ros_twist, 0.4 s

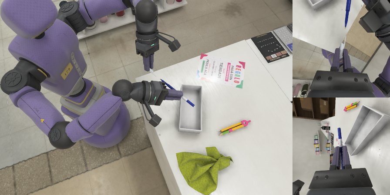R 547 15 117, 81 44 -40, -17 -47 -87, 7. L 419 76 121, 20 -42 -89, -32 -88 35, 8. Camera 589 -245 693, -21 34 -92, 91 41 -5

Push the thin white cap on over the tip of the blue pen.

right_twist: {linear: {x: -0.003, y: 0.001, z: 0.001}, angular: {x: 0.00, y: 0.00, z: 0.00}}
right_gripper: {position: 0.000}
left_twist: {linear: {x: 0.013, y: -0.008, z: 0.000}, angular: {x: 0.00, y: 0.00, z: 0.00}}
left_gripper: {position: 0.000}
